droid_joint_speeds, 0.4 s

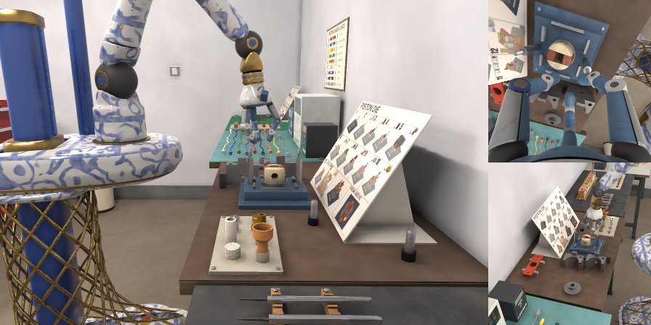R joints 40 18 28 123 -20 35 -148, 442 -114 171, 11 -7 -99, -86 49 -13, 32, tips 0 -26 146, 20 11 145, -20 12 145. Torso joints 571. Base. Camera 179 -1050 337, 22 95 -24, 97 -23 -1

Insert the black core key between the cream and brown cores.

[-0.51, 0.02, -0.23, 0.14, 0.04, -0.02, 1.37, 0.74, 0.000, -0.002, 0.002, 0.011, 0.005, 0.006, -0.008, 0.005, 0.006, 0.000, 0.000, 0.000, 0.000]
